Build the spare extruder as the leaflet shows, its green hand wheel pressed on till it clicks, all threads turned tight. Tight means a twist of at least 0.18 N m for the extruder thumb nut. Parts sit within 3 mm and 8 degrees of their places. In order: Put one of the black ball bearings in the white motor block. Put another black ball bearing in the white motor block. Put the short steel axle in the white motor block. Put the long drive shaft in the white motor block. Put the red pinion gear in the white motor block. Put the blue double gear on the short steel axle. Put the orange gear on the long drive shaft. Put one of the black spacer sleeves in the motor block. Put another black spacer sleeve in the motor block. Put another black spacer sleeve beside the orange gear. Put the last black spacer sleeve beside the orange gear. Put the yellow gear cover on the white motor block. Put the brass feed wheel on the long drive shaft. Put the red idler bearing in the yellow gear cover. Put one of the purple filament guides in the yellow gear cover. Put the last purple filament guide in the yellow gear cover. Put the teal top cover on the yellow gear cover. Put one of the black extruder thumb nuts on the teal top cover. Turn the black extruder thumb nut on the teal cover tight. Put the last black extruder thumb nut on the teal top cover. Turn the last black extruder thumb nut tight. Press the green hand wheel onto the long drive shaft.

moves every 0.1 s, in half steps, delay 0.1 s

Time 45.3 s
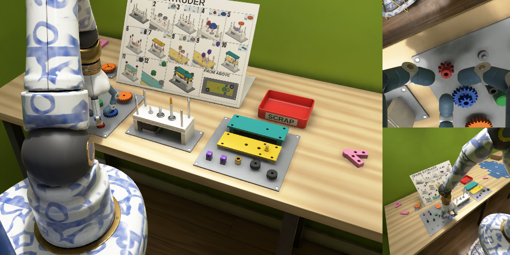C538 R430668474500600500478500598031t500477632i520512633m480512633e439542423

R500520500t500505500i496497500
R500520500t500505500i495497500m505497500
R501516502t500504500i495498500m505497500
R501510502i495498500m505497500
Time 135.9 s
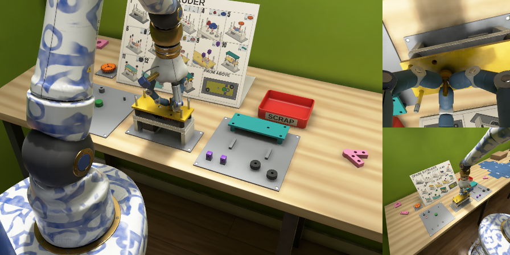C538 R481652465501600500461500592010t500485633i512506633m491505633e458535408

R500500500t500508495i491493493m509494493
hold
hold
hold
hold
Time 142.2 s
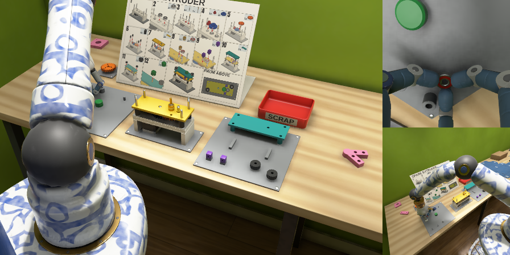C538 R411676514500600500401500514015t500482633i513507633m488507633e437571449

R501472497t500507496i491494494m510495493
R513452490500502500500
R530440480500504500500t500508495i489494493m512494492
R549438464500506500500t500509495i489493492m512494491
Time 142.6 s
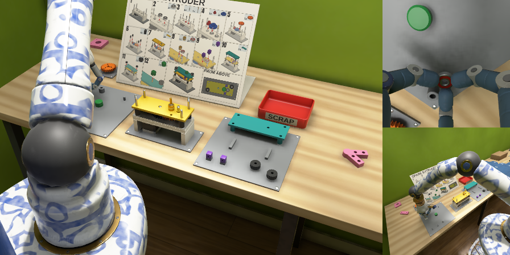C538 R413669513500600500401500515015t500482633i513507633m488507633e438568447

R565442452500508500500t500509494i488493491m513493490
R575448446497508499500
R579450444497508499500t500510494i487492490m515493489
R580454446497508499500
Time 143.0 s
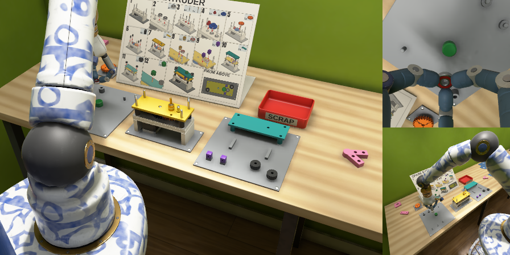C538 R426657504500600500402500520015t500482633i513508633m488507633e445554437

R580454443500510500500
R582454442500510500500
R580454443497510499500
R580456443497510499500
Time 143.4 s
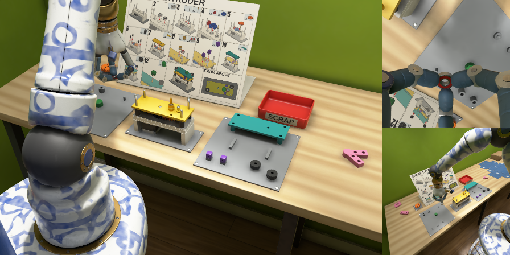C538 R443648492500600501404500527015t500482633i513508633m488507633e452543424

R580458443497508499500
R584460441499508498500
R582464442497510499500
R585468443497510499500
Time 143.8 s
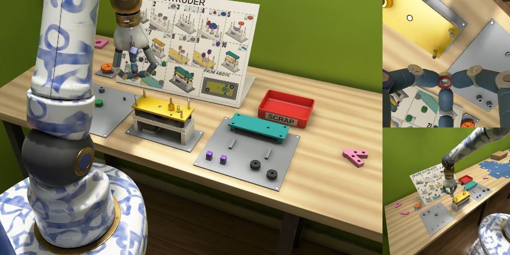C538 R459639480500600500406500533015t500482633i513508633m488507633e455536411

R585474443497508499500
R586486440500508500500
R582500442500510500500
R566522454499508498500
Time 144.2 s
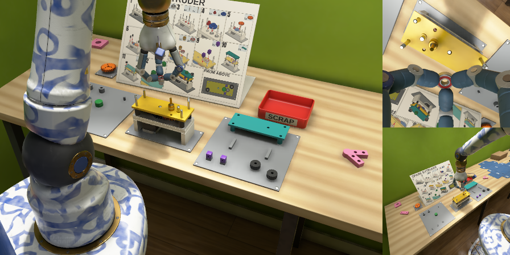C538 R477635468500600500408500539015t500482633i513508633m488507633e456532400

R543542470
R521548485499502498500
R509542495
R502534499
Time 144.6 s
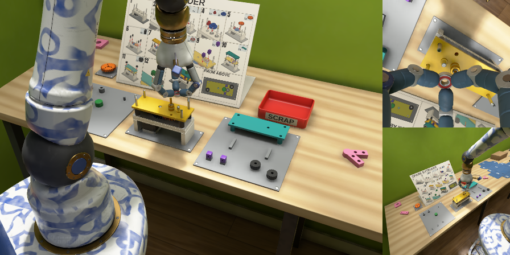C538 R485643462500600500409500542015t500482633i513508633m488507633e459532400

R500530500
R500520500
R498512501
hold
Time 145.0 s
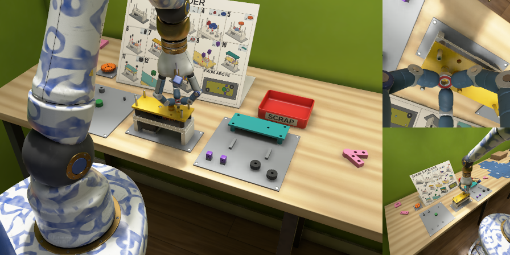C538 R485648462501600500409501542015t500482633i513508633m488507633e461534403

hold
Rt500510493i487491490
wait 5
R503502501
R503506501501500502500
R503510501
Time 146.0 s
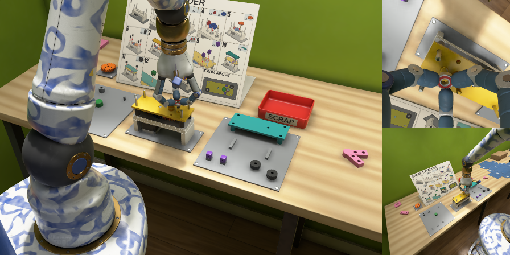C538 R485649462501600500409501542015t500482633i513507633m488507633e462534403

R501510502
R500510500
R500510500
R500510500
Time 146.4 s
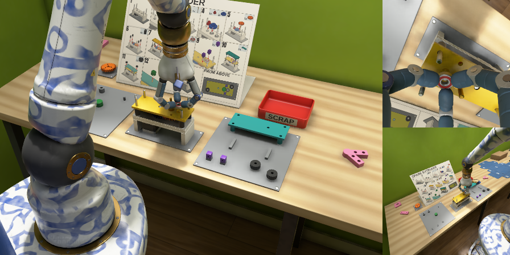C538 R485651463500600500409500542015t500482633i513507633m488507633e463535404

R500500500
hold
hold
hold
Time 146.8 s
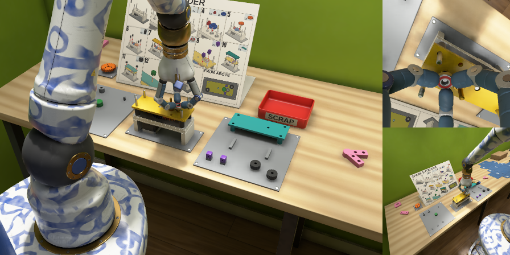C538 R485651463500600500409500542015t500482633i513508633m488507633e463535404

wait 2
R500504500t500513492i485489487m518492486
R500510500t500519486i477484478m525488476
R500514500t500522483i474483472m529486470
R500518500t500522482i473482471
R500522500m529485470
